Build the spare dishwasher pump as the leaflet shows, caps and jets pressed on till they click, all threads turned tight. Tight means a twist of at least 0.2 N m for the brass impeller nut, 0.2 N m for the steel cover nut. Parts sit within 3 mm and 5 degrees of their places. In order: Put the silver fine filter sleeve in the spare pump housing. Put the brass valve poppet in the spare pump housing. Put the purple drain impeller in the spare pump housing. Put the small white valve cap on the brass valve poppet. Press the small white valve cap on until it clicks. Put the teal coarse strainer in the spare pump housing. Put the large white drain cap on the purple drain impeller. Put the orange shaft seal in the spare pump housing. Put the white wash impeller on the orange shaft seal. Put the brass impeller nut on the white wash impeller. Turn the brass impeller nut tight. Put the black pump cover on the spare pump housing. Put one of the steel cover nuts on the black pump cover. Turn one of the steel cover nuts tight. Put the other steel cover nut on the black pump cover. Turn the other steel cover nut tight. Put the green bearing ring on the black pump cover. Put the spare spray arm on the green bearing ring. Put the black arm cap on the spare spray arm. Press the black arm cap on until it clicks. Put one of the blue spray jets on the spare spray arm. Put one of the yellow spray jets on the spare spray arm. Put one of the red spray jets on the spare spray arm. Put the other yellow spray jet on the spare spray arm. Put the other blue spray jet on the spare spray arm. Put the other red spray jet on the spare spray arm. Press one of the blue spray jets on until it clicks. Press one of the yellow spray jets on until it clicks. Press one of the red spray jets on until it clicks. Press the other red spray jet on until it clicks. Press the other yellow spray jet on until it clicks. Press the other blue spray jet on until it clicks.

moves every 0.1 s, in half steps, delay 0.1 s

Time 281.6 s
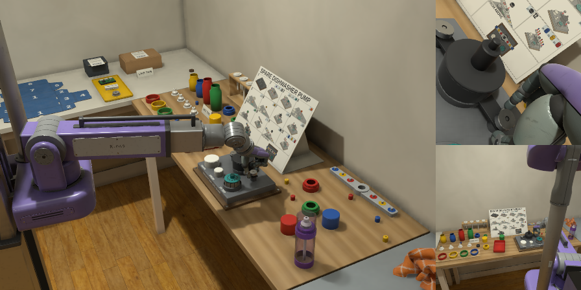C530 R519736606499600499553501585013t514524621i515572623m507533581r491530574l482531565e483684578

R500498498502398500500
R500498498502414500500t500504500
R500498500502436502500t500504500i500497500l500500501
R498498500502466502500t500499500
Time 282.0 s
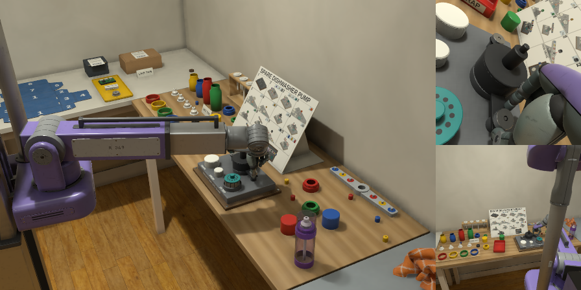C530 R519736606500600500497500600009t515528622i515570623m506536587r491532579l482533570e499684576

Rt500499500
Ri500497500
hold
R498498498500498500500i500497500
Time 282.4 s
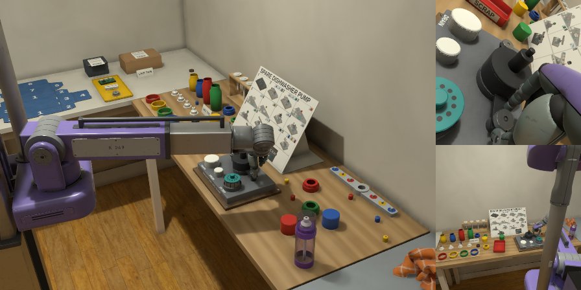C530 R519736606499600500492500600009t515527622i515567623m506536587r491532579l482532570e500684576

Rt500503499
Rt501510497i501492498m500499497r500499497l501500498
R498498498500510500500t501517495i502484497m500498496r500499496l501499496
R498498500500524500500t502522492i503477494m500498496r500499496
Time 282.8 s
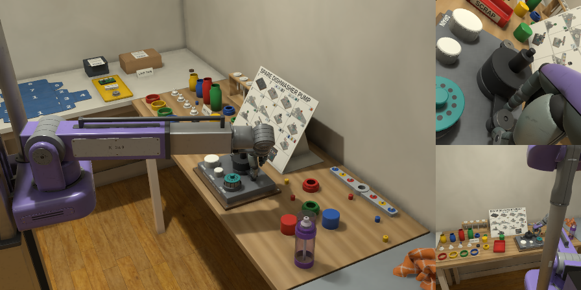C530 R519736606499600500493500600006t515529621i516565623m506535585r491531577l482532568e500684576

R498498500500534500500t503522492i504477493m501498496r500499496l501499496
R498498498500538500500t504524491i504476493m501498496r500499496l502500496
R498498498500540500500m500499496r500499496
R498498498500540500500t505526489i503474491m500499496r500499496l501500496
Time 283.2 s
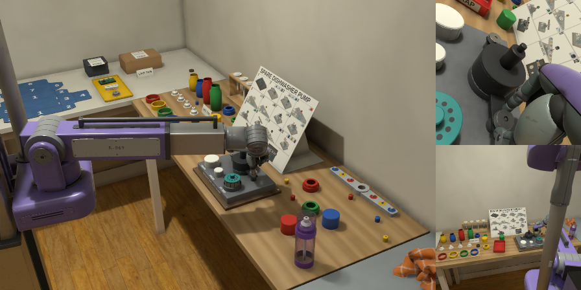C530 R519736606499600500519500598003t513530622i516564623m507533580r491530573l484531563e493684575

R498498498500540500500t506526489m500499496r500499496l500499496
R498498500500540500500t507530486i504469488m500499496r500499496l500499496
R498498500498540500500t508534483i502464484m500499496r500499496l500500497
R498498500498540498500t511538479i504460481m500500496r500500496
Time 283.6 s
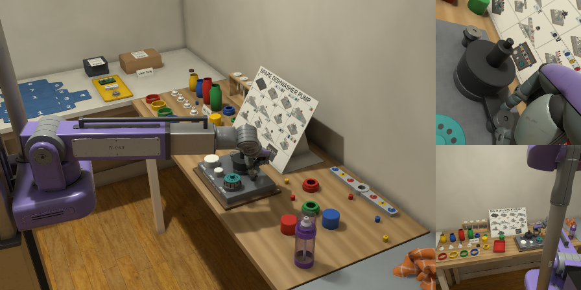C530 R519736606498600500545500589002t512530621i517564623m507532575r492529568l483531558e486684577

R500498498500540498500t512542474i508457477r500500496
R498498498500540500500t512546470i509453473m500500498r500500496
R500498498500540500500m500501498r500500496
R500498498498540500500t513545471i510453473m500501498
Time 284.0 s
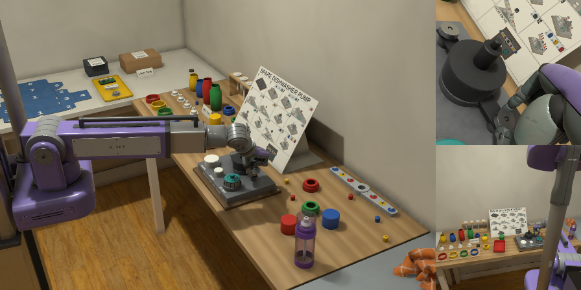C530 R519736606499600501568500573001t511532621i517564623m507532572r492529565l483531557e479684579

R500498498498540498500
R500498498498540498500
R500498498500540500500
R500498498500540500500t516545470
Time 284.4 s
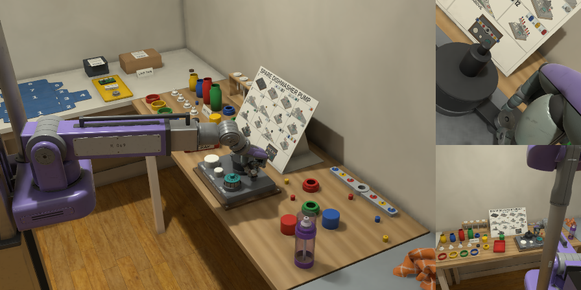C530 R519736606499600501586500552002t509531621i517564623m507533570r492529564l483531557e473684584

R501498496500534500500
R501498496498524500500
R501498496498518500500
R501498496498516500500t518546469i509454474
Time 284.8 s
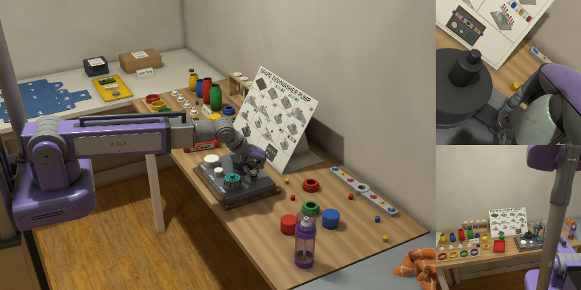C530 R519736606499600501594500535002t509531621i517563623m507533570r492529564l483531557e470684587

R501498496500514500500
R501498496500514500500
R499498496500516500500t520546469i510453474
R497498503500514500500i511455475
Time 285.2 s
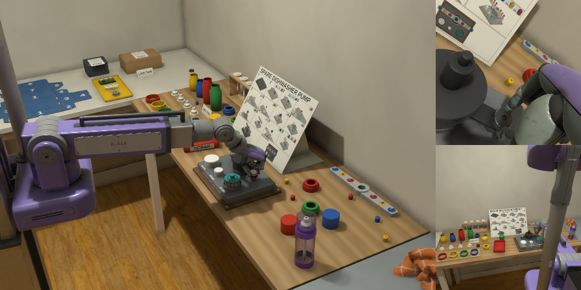C530 R519736605500600501597500526000t512533621i516563622m507533570r492529564l483531557e469684588

R497498505500514502500
R496498507500514502500
R498498508500514502500
R496498507500514500500
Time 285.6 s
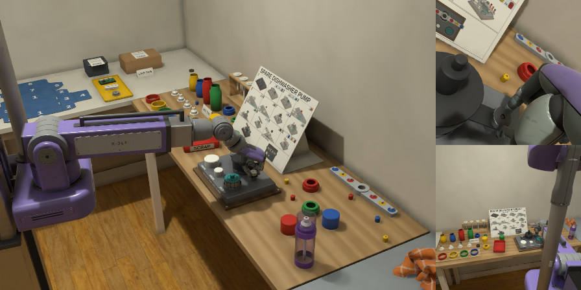C530 R519736605499600500599501517000t511533621i516563622m507533570r492529564l483531557e469683590

R496498507500520500500
R496498507500530500500
R498498508500532502500
R498498508500524502500
